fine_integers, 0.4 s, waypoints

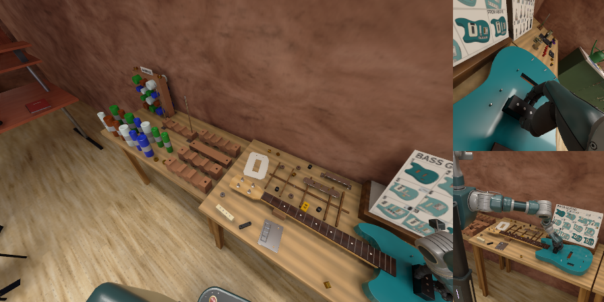R 400 -573 85, 0 1 -100, -27 -96 0, 27, tips 15 26 124, 24 68 125, 7 68 125, -10 43 56, -22 42 51. Base. Head 19 47. Camera 128 19 776, 64 23 -73, 33 -94 0
39965,-57302,8513,-31075,4294,88,2724,1534,2570,12368,2384,6775,12502,670,6813,12487,-990,4332,5573,-2193,4205,5069,0,0,0,3339,8230

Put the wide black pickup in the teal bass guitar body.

39916,-57281,6758,-31082,4293,77,1267,1765,5105,11562,2160,5363,12095,533,5480,11966,-1001,4357,5557,-2128,4122,5144,-16,-21,-9,3339,8229
